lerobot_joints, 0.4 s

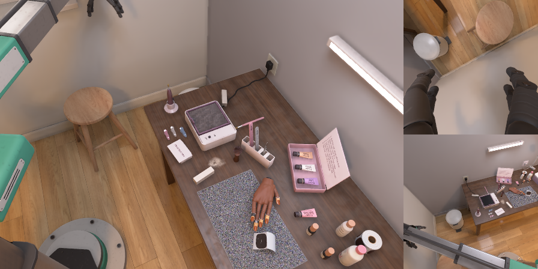R joints 8 173 262 0 -90 -98, 956 -127 874, 0 0 -100, 0 100 0, 126, tips 18 -74 147, 18 74 147, -18 74 147, -18 -74 147. Torso joints 790. Camera -312 -657 1690, 58 3 -82, 6 -100 0
{"j1.pos": 8.0, "j2.pos": 173.4, "j3.pos": 261.9, "j4.pos": 0.0, "j5.pos": -90.0, "j6.pos": -98.0, "grip.pos": 100, "thumb_x.pos": 18.4, "thumb_y.pos": -73.8, "thumb_z.pos": 146.7, "index_x.pos": 18.4, "index_y.pos": 73.6, "index_z.pos": 146.7, "middle_x.pos": -18.4, "middle_y.pos": 73.6, "middle_z.pos": 146.7, "ring_x.pos": -18.4, "ring_y.pos": -73.6, "ring_z.pos": 146.7, "t1.pos": 790.0}

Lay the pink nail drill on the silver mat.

{"j1.pos": 8.5, "j2.pos": 164.1, "j3.pos": 252.4, "j4.pos": 0.1, "j5.pos": -88.2, "j6.pos": -95.6, "grip.pos": 90, "thumb_x.pos": 18.4, "thumb_y.pos": -63.2, "thumb_z.pos": 146.7, "index_x.pos": 18.4, "index_y.pos": 63.0, "index_z.pos": 146.8, "middle_x.pos": -18.4, "middle_y.pos": 63.0, "middle_z.pos": 146.8, "ring_x.pos": -18.4, "ring_y.pos": -63.0, "ring_z.pos": 146.8, "t1.pos": 790.0}
